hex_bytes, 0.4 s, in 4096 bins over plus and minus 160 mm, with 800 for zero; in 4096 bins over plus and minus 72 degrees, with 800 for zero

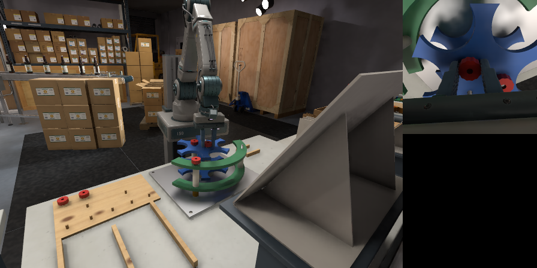R 32 320 730, 0 100 0, -98 0 -21, 31. Base. Camera 470, 1 36 93, 100 -2 0

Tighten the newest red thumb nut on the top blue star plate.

7FE7FD803804800DB5FFF800800800
